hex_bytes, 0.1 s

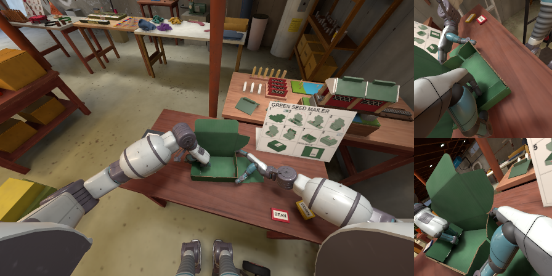R 144 701 317, -90 43 -10, -8 8 99, 119, tips 23 -27 143, 30 149 139, 6 149 144. L -63 707 336, -33 94 9, -94 -33 10, 26, tips 24 -26 133, 25 -91 135, 9 -54 93. Base. Head 0 54. Camera 744, 0 81 59, 100 0 0

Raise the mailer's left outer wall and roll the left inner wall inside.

8008008008008008000007F47F97F98008008008008008008018048167DF803800CBA7FF7DE804800800800800800800800800800800800
